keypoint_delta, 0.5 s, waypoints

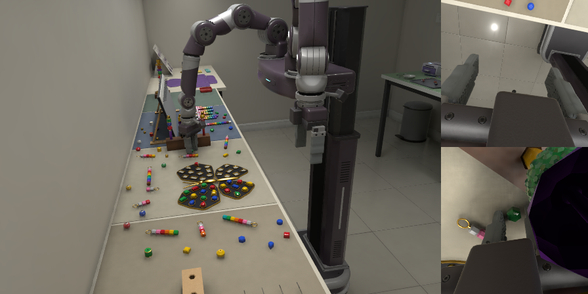R -162 583 1350, 1 100 0, 57 -1 82, 29. L 203 359 782, 0 100 0, -14 0 99, 94. Base. Camera 599, -2 40 92, 100 6 0

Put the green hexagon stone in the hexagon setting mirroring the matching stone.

R499500500517500524484500476 L500500500 B500500500
